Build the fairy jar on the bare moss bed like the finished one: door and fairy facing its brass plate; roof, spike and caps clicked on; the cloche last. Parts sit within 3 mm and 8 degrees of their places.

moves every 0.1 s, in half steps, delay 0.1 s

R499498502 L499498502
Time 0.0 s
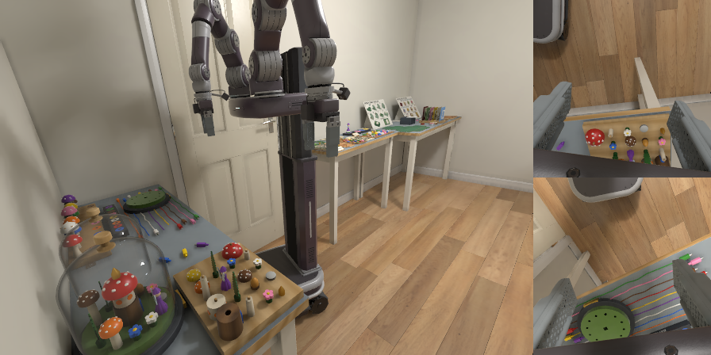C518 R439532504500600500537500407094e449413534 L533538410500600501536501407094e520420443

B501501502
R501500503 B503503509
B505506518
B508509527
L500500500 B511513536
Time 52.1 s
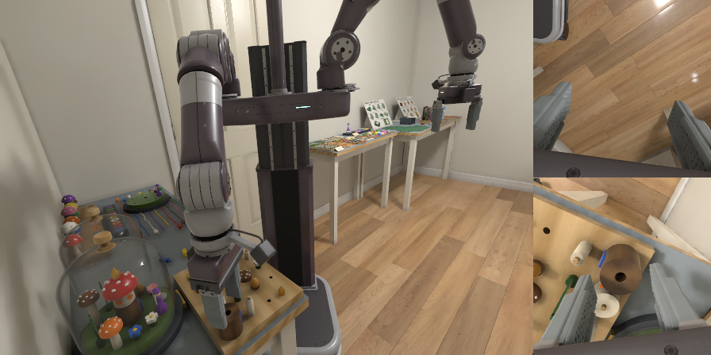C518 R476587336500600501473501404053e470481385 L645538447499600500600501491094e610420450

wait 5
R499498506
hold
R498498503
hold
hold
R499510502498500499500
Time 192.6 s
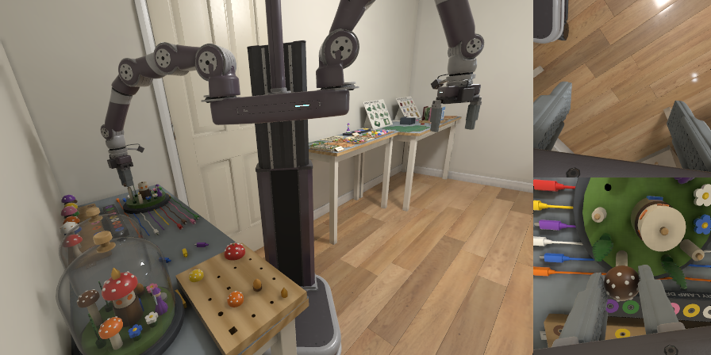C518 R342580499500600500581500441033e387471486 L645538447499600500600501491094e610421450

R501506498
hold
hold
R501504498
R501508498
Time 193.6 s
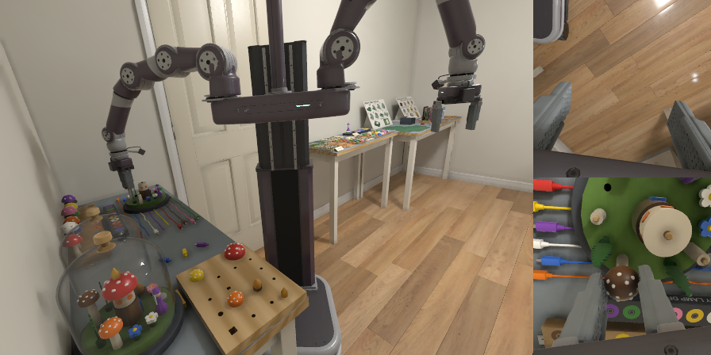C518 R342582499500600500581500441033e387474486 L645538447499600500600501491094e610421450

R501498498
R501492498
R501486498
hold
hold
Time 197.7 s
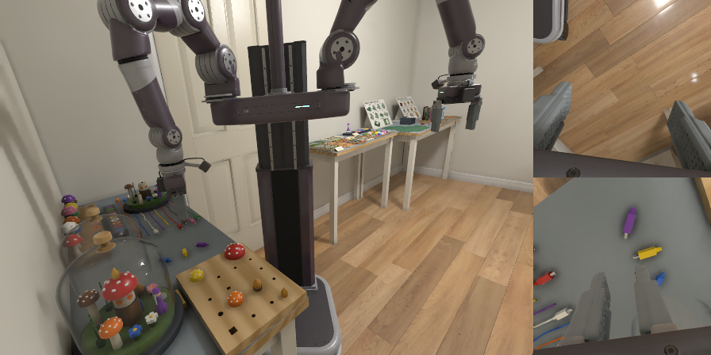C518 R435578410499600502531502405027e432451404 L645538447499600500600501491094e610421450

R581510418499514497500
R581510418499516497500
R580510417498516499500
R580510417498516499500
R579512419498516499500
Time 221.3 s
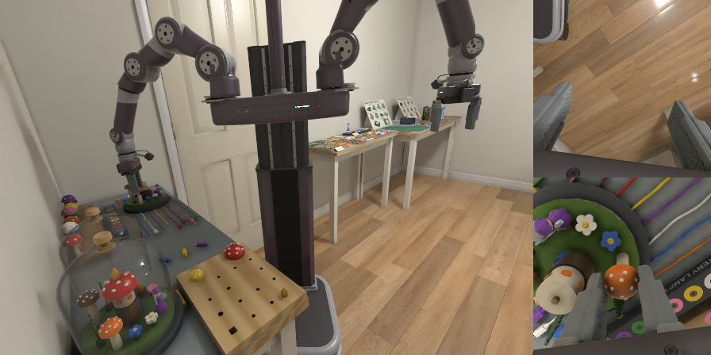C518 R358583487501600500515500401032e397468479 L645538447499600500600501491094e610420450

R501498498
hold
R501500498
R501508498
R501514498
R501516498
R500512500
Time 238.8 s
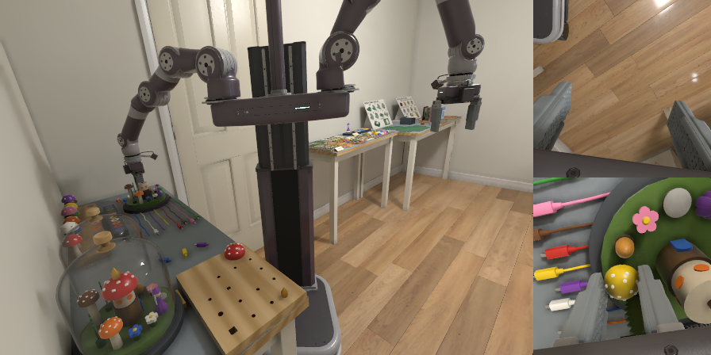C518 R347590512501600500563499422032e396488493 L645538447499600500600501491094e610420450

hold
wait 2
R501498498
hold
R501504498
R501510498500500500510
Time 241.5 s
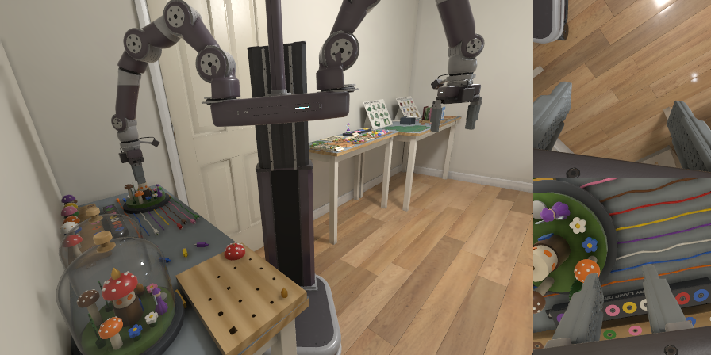C518 R370570476500600500561500421040e405452472 L645538447500600500600500491094e610420450

R570512409498502499500
R571510412
R574510414498502499500
R576512415
R578512416
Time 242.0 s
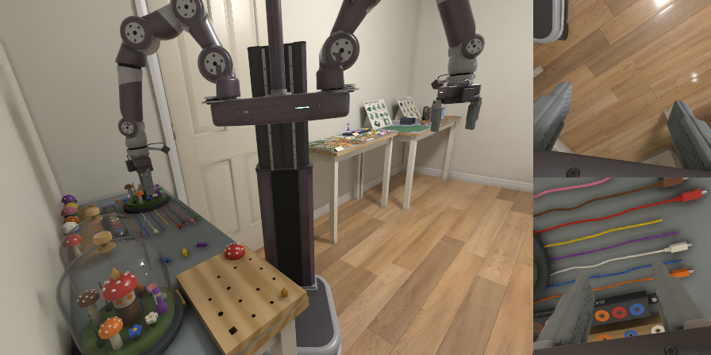C518 R390573453500600500560500420065e411449456 L645538447499600500600501491094e610420450

R580510417498502499500
R580510420e543504432 Le502500501
R584510422e549506429
R585510423500502500500
R584510425
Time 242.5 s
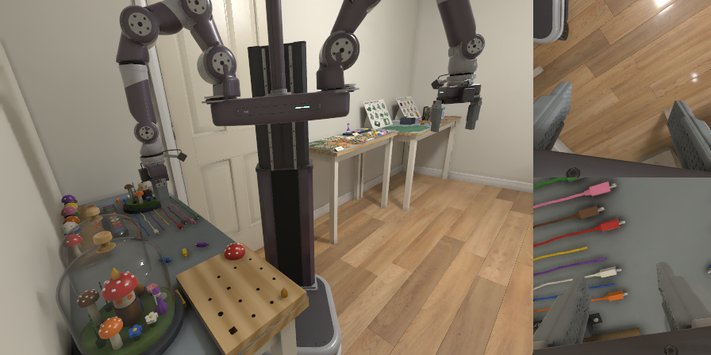C518 R412576432500600500559500419065e419449438 L645538447499600500600501491094e610420450

R584510425
R584508425497502498500
R587508428
R590508430
R592508431499502497500
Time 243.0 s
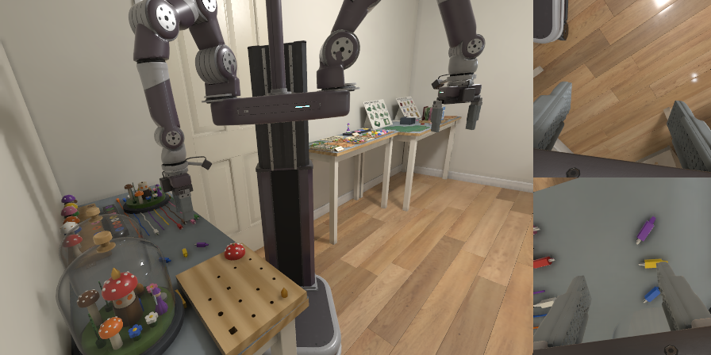C518 R435579414499600500557501418065e438452420 L645538447499600500600501491094e611420450

R594510432
R591510438
R587512444498502496500
R574514453
R563518461
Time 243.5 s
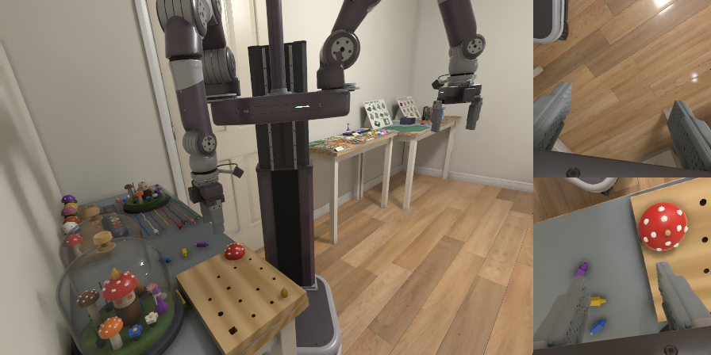C518 R460582399499600501556501417065e459455406 L645538447499600500600501491094e611420450

R545518471
R531516479
R516508489
R505502496
hold
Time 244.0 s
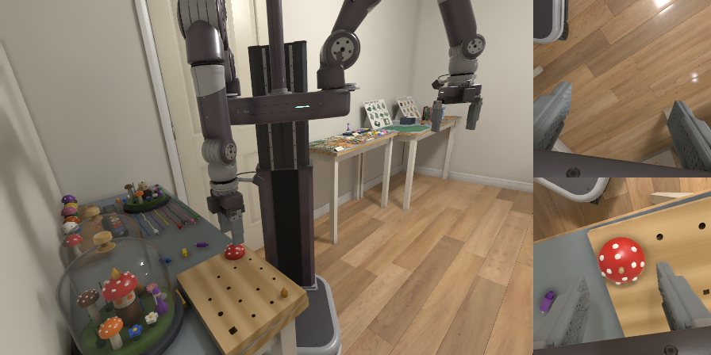C518 R471586392500600500556500417065e469459401 L645538447499600500600501491094e611420450

hold
hold
hold
R497500501
hold
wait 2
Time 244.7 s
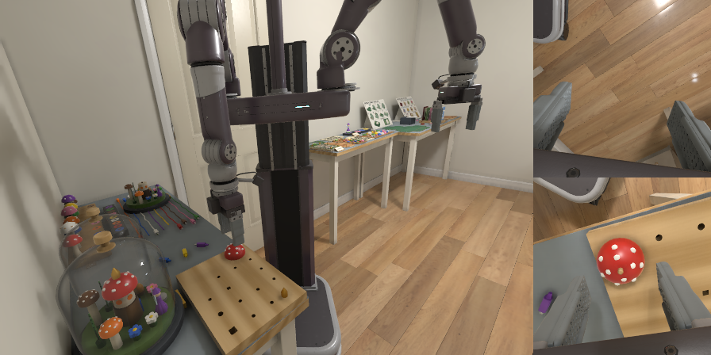C518 R471586392500600500556500417065e469460401 L645538447499600500600501491094e611420450

R496516502
R496536502
R498546503
R499546502
R499538502
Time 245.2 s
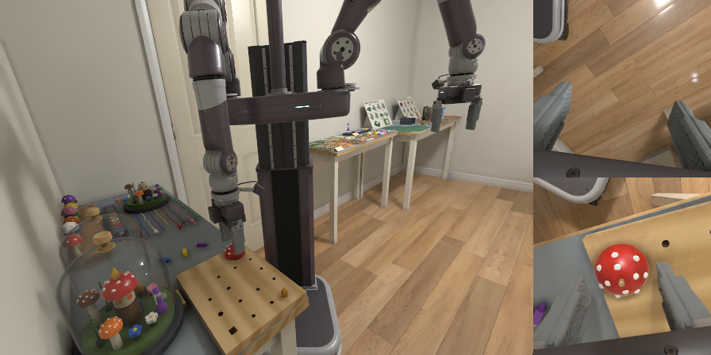C518 R471594393500600500556500417065e468466401 L645538447499600500600501491094e611420450

R499526502
R497512501
hold
hold
R500498500500502500460
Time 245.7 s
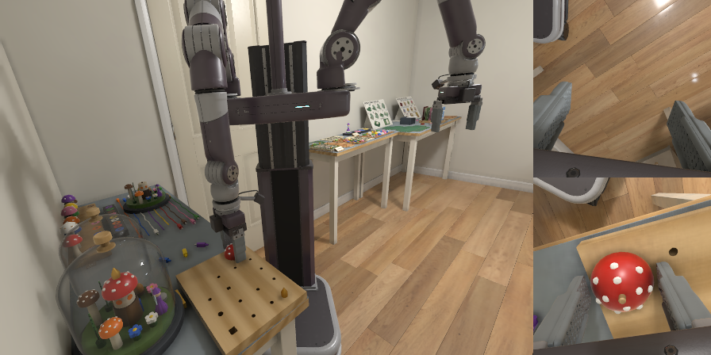C518 R470599393500600500556500417065e468472401 L645538447499600500600501491094e611420450

R499500502500502500460
R499500502500500500460
R497500501500498500490
R497500501500500500490
R499500502500500500490
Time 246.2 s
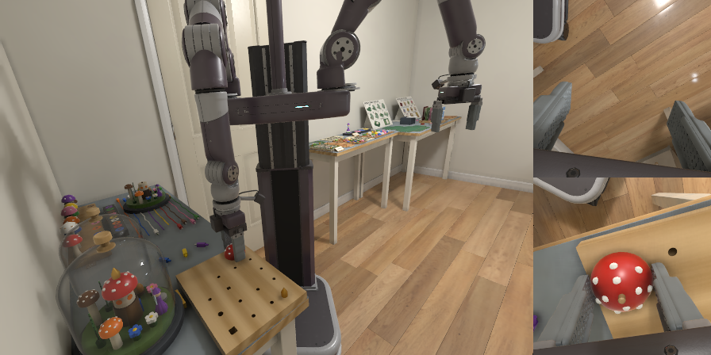C518 R470599393500600500555500417056e468472401 L645538447499600500600501491094e611420450

hold
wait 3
R496480502
R490458506
R478436513 Le493504500
R464428521
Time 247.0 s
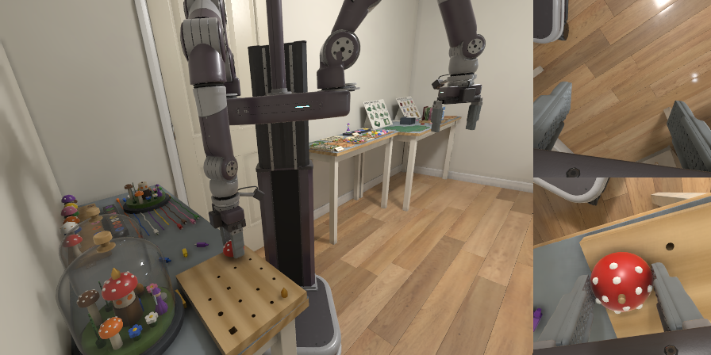C518 R470595393500600500556500417056e468468402 L645538447499600500600501491094e611420450

R442438535
R421456546
R409474555
R403486561
R403490566
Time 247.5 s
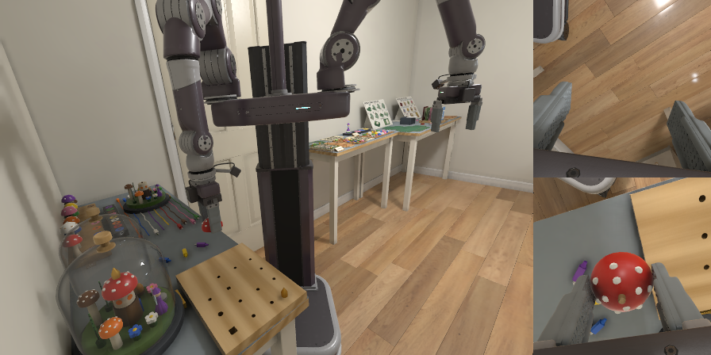C518 R454581401501600500556499417056e454454412 L645538447499600500600501491094e610421450

R403492570
R403492573
R405492574
R408492576
R410494577
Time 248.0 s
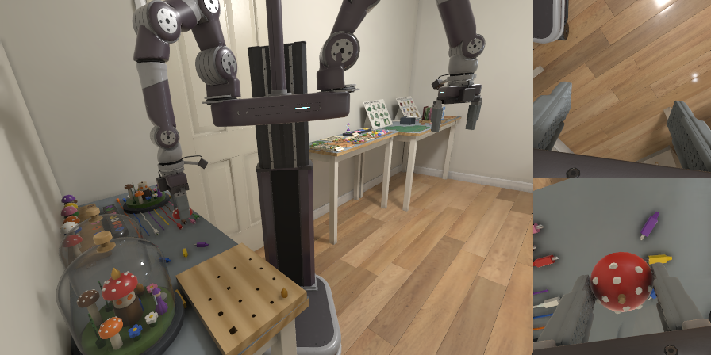C518 R428578418501600500556499417056e434452428 L645538447499600500600501491094e610421450

R412494578
R417494581e410490549
R418492584e420492557
R419494585e435494566
R422494588e453500575
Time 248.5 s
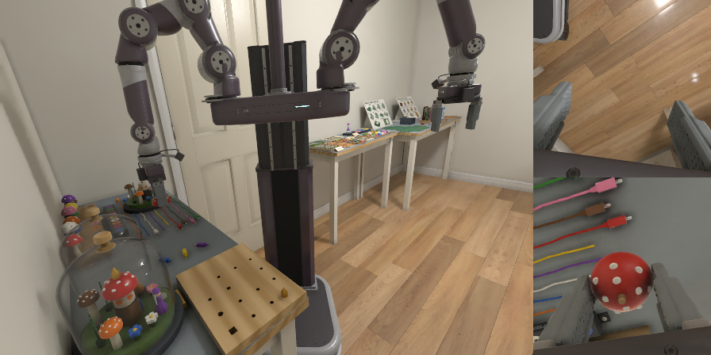C518 R404576438500600500556500417056e415449444 L645538447499600500600501491094e610420450

R422490588e470502573 Le499500502
R422488588
R424488592
R426490593503500499500
R428490594
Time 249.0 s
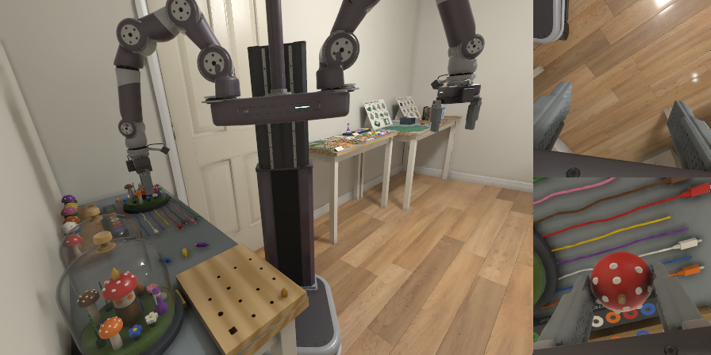C518 R384573461501600499556499417056e406450462 L645538447499600500600501491094e610420450

R429490595
R433490597
R438492596
R441494591
R450500580
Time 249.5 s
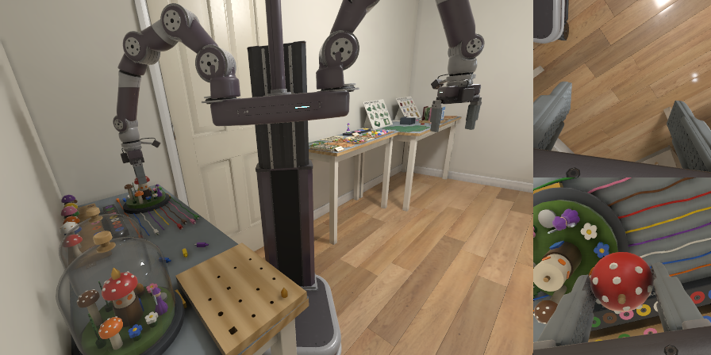C518 R366571485501600499556499417056e401454478 L645538447499600500600501491094e610420450

R462506564
R473514545
R483520529
R492514514
hold
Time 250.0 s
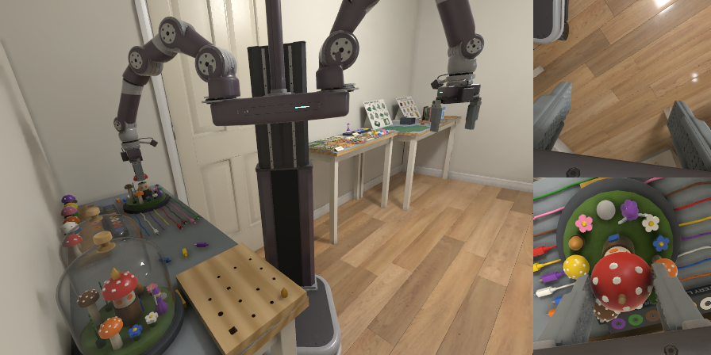C518 R356574501501600500556499417056e397463487 L645538447499600500600501491094e610420450

hold
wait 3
R499498497
hold
hold
hold
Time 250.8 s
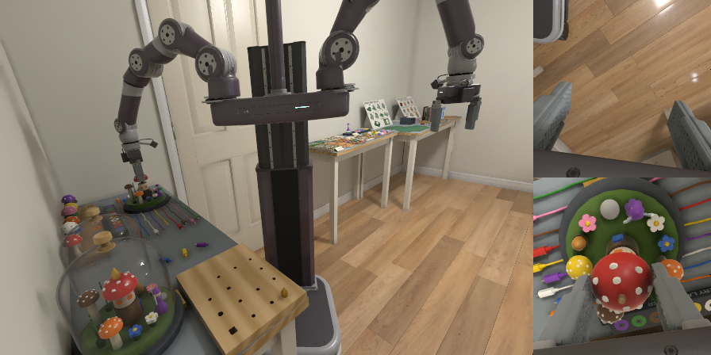C518 R356575501501600500556500417056e397463487 L645538447499600500600501491094e610420450

R504508498
R504516498
R502518497
R501512498
R501506498
hold
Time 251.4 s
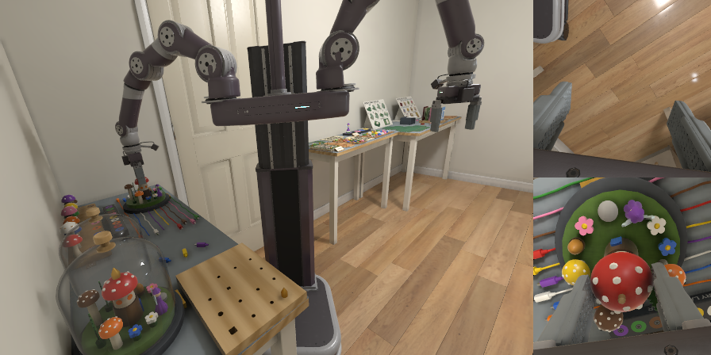C518 R356578501501600500556500417056e397466487 L645538447499600500600501491094e610420450

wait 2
R501504498
R501508498
R501512498
R501514498
R501514498
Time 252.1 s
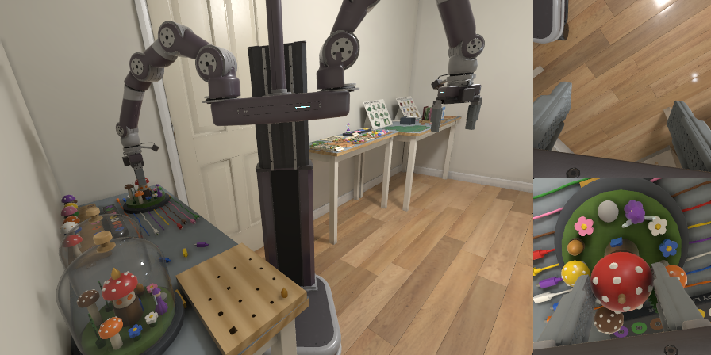C518 R356579501500600500556500417056e397467487 L645538447499600500600501491094e610420450

hold
R501506498
R501498498
R501494498
R501488498
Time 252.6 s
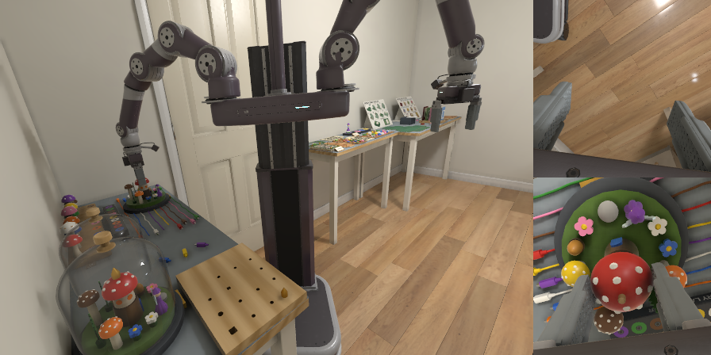C518 R356578501501600500556500417056e397466487 L645538447499600500600501491094e610420450

hold
hold
hold
hold
R499504497
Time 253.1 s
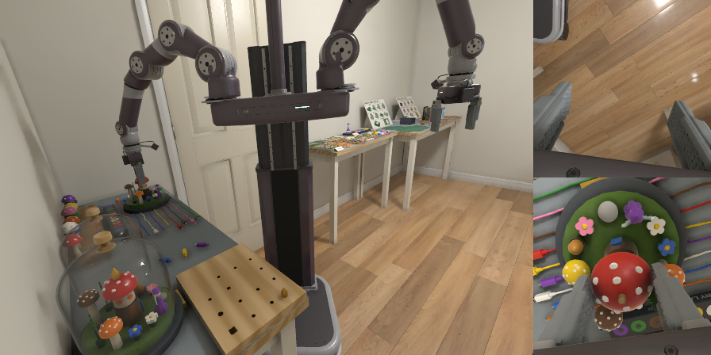C518 R356577501501600500556500417056e397465487 L645538447499600500600501491094e610420450

R501508498500500500510
R501506498500500500507
R501500498
R501480498
R501458498
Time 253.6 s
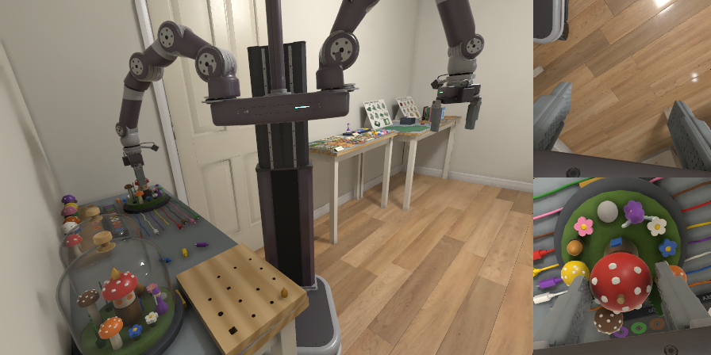C518 R356578501501600500556499417063e397466487 L645538447499600500600501491094e610420450

R502438497
R506430490
R515440479
R526458464
R540480445
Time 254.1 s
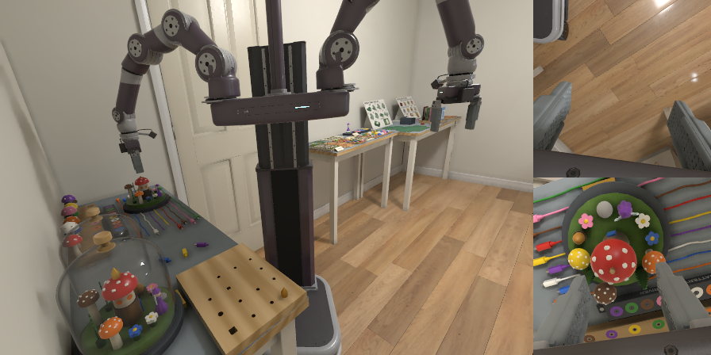C518 R359563498500600500555500417063e400453485 L645538447499600500600501491094e610420450

R553498427
R563510414
R566512409
R569514408
R570514409e525490445 Le502500501
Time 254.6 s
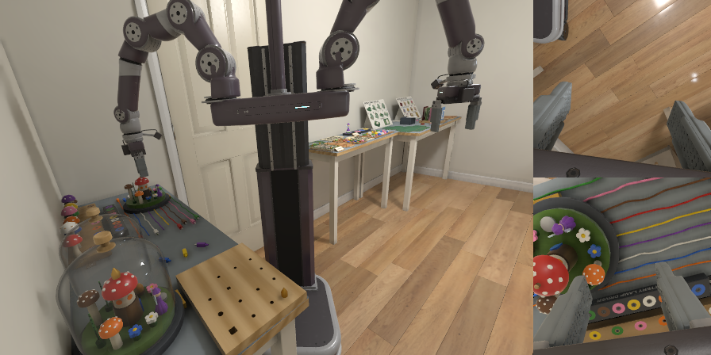C518 R374563478500600501555500417063e405445474 L645538447500600500600501491094e610420450

R572514410
R572514410498500499460
R572516410498500499460
R574516411498500499469
R574514411
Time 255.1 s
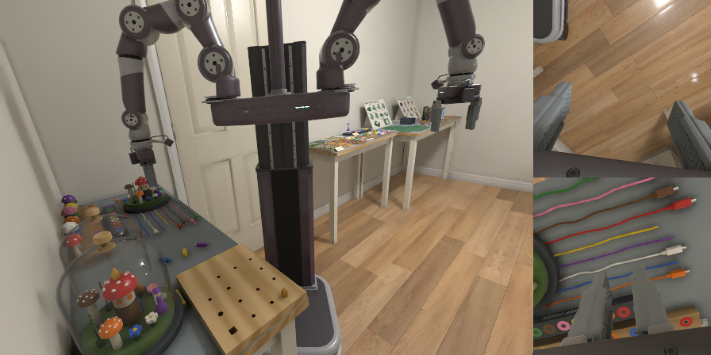C518 R393567455501600501555500417023e411443459 L645538447499600500600501491094e610420450

R574514414e538508432 Le502500501
R574514414e549512434 Le503500502
R574514414
R576514415
R576514415
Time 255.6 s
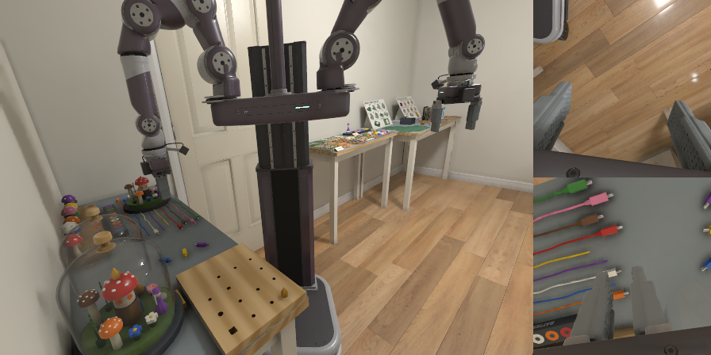C518 R414571432501600500555500417021e420444440 L645538447499600500600501491094e611420450

R574514414
R574512414e557512413 Le495502501
R576512415e560512415
R577512413
R577514418
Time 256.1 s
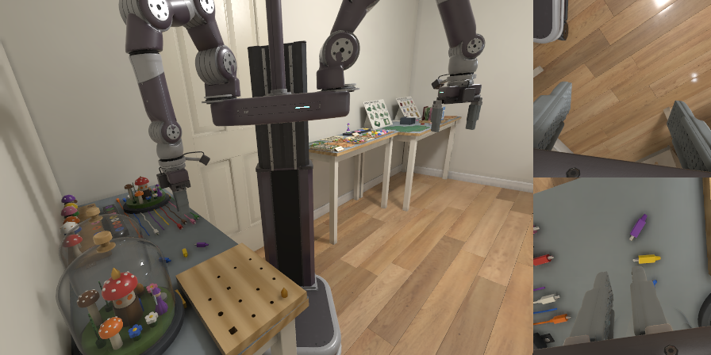C518 R435575411500600501555501417021e435448417 L645538447500600500600501491094e610420450

R578514423497500501500
R580516424e570516425 Le500500500
R578516423e570516430
R581516422e575522461 Le502500501
R584514422e575526484 Le502500501
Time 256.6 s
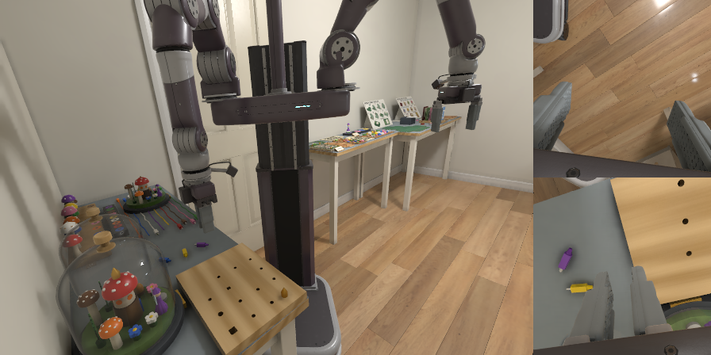C518 R457579391500600501555501417021e455451400 L645538447499600500600501491094e610420450

R585512423
R586512426
R586514426
R586514426
R585512427
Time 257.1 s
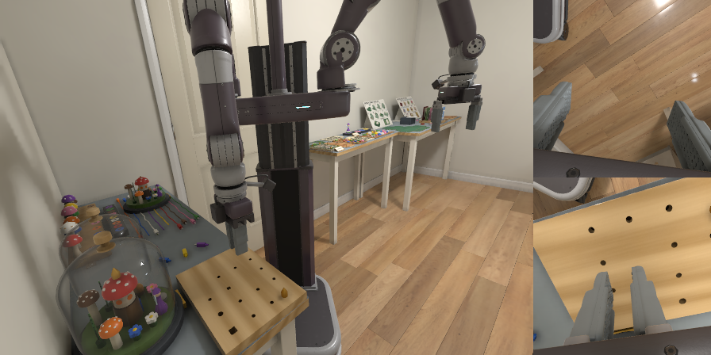C518 R480583371499600501555501417021e473459396 L645538447499600500600501491094e610420450

R579512433
R569510443
R558508453
R544506466
R530504476
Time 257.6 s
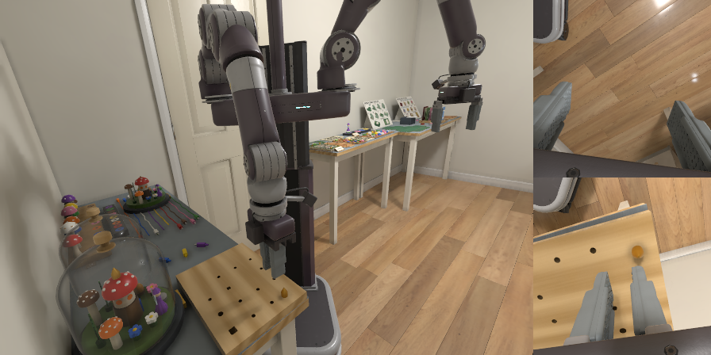C518 R499586356499600501555501417021e485470393 L645538447499600500600501491094e610420450

R515502486
hold
R499498502
hold
hold
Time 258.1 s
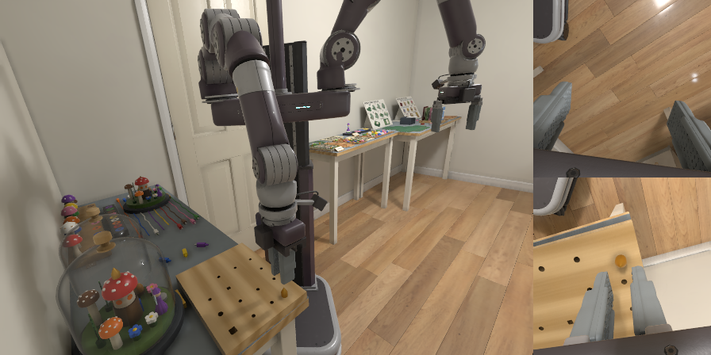C518 R502586354500600500555500417021e487473393 L645538447499600500600501491094e610420450

hold
R499500502
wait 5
R497498505
hold
hold
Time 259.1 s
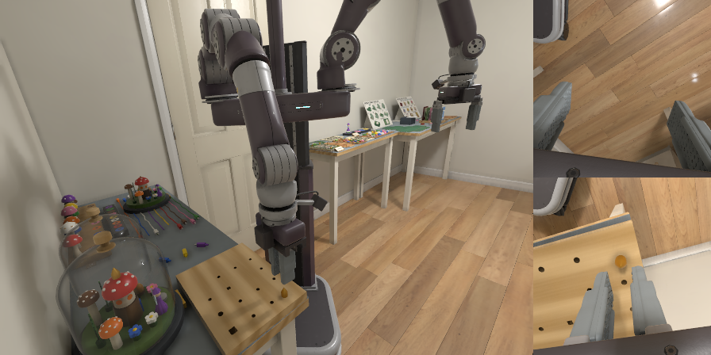C518 R502586354500600500555500417021e487473393 L645538447499600500600501491094e610420450

hold
R498516503
R498534503
R499546502
R499546502
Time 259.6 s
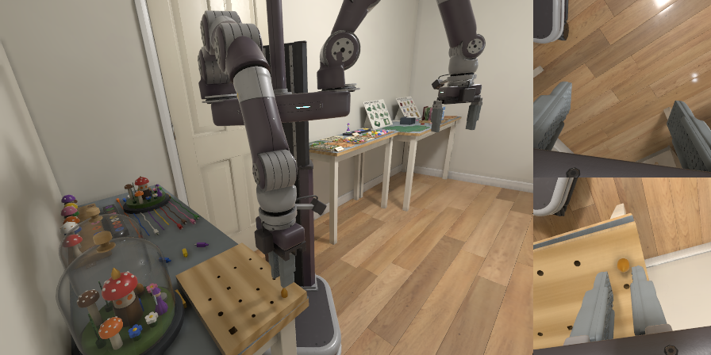C518 R502590354500600501555501417021e487476393 L645538447499600500600501491094e610420450

R499538502
R499526502
hold
hold
R497498501
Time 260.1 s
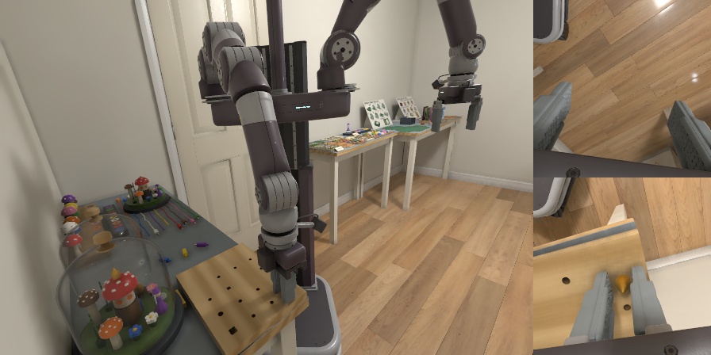C518 R502599354500600501555501417021e487485393 L645538447499600500600501491094e610420450

R497500501498500499479
hold
R499498502
hold
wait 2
R494480506
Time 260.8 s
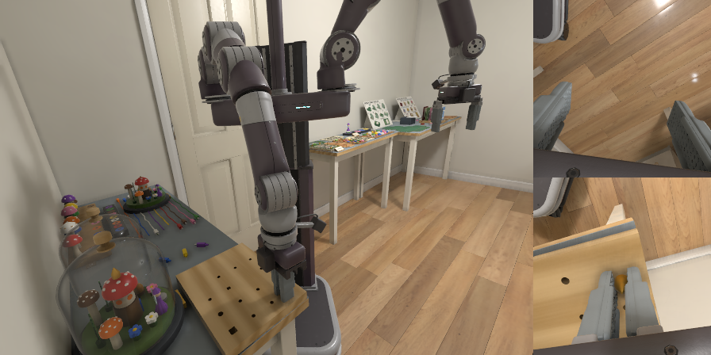C518 R502599354500600500555500417013e487485393 L645538447499600500600501491094e610420450

R487460511
R472452523
R454456538
R433466553
R420474564
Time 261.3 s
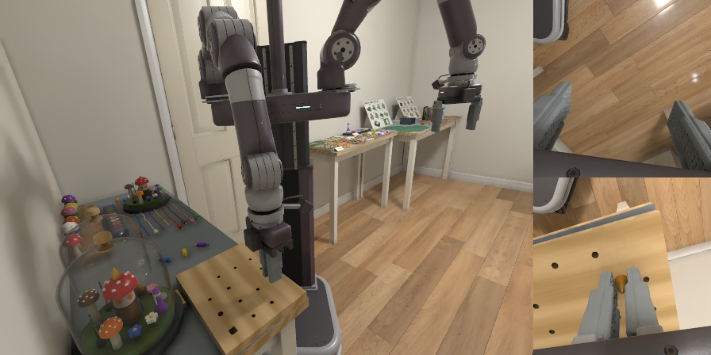C518 R495589360501600499555499417013e484473393 L645538447499600500600501491094e610420450

R413478572
R411480575
R413480576
R413482576
R413484576
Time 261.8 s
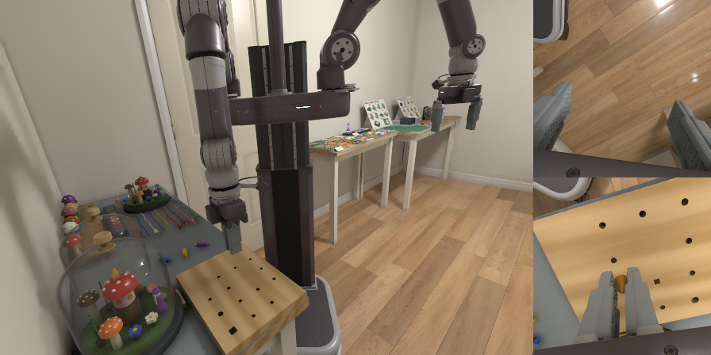C518 R472584378501600499555499417013e470460396 L645538447499600500600501491094e610420450

R413486576
R415486577502500501500e425476504 Le498500499
R415486580e418480500 Le498500499
R417488581
R415488580
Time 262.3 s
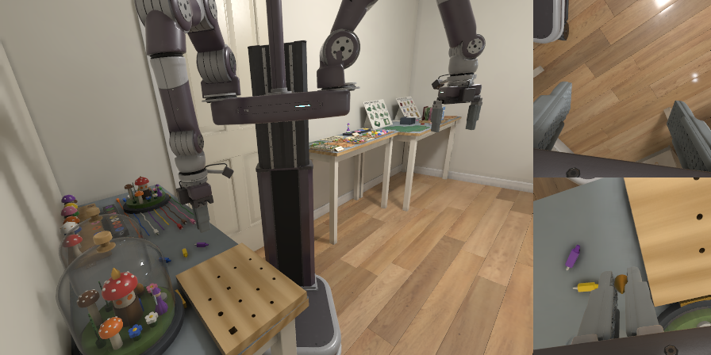C518 R450580398501600499555499417013e451453400 L645538447499600500600501491094e610420450

R418486579
R419486582
R419486582
R419486582
R420488583
